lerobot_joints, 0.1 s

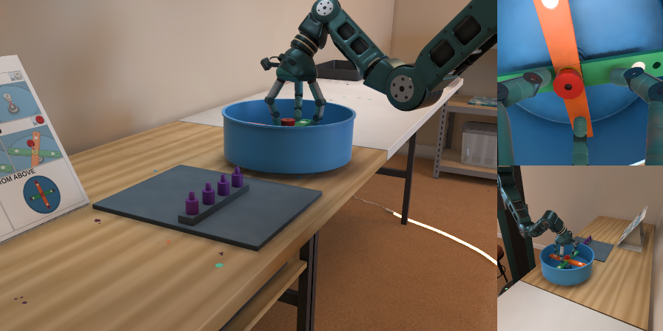R joints -28 35 92 38 -106 130, 478 281 98, 0 0 -100, 9 -100 0, 75, tips 0 -46 153, 40 23 153, -40 23 152. Torso joints 624. Base. Camera -634 683 370, 92 -24 -31, -25 -97 1
{"j1.pos": -27.5, "j2.pos": 35.3, "j3.pos": 91.7, "j4.pos": 37.9, "j5.pos": -105.5, "j6.pos": 129.7, "grip.pos": 51, "thumb_x.pos": 0.0, "thumb_y.pos": -45.8, "thumb_z.pos": 152.5, "index_x.pos": 39.7, "index_y.pos": 22.9, "index_z.pos": 152.8, "middle_x.pos": -40.0, "middle_y.pos": 23.1, "middle_z.pos": 152.3, "t1.pos": 624.1, "forward.pos": 0.0, "left.pos": 0.0, "turn_left.pos": 0.0}

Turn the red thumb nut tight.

{"j1.pos": -27.3, "j2.pos": 32.8, "j3.pos": 96.3, "j4.pos": 38.6, "j5.pos": -107.5, "j6.pos": 131.1, "grip.pos": 51, "thumb_x.pos": 0.0, "thumb_y.pos": -45.8, "thumb_z.pos": 152.5, "index_x.pos": 39.7, "index_y.pos": 23.6, "index_z.pos": 152.8, "middle_x.pos": -40.2, "middle_y.pos": 22.7, "middle_z.pos": 152.4, "t1.pos": 624.1, "forward.pos": 0.1, "left.pos": 0.0, "turn_left.pos": 0.0}
